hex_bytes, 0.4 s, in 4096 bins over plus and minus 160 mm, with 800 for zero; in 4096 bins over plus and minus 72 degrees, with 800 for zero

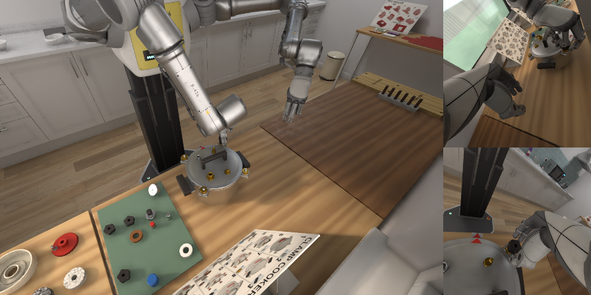R 16 544 596, 1 100 1, -3 -1 100, 41, tips 14 22 134, 25 79 135, 7 79 135, -11 44 71. L 267 472 654, 0 100 0, 30 0 96, 32, tips 15 -27 135, 26 -74 136, 7 -75 136, -11 -43 71. Base. Camera 703, 1 71 71, 100 -2 0

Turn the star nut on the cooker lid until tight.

80D8038018048052F0A9480E8308018007CD8008007C28018008008007FF8037FF800800800B20800800800800800800800800800800800800800800800
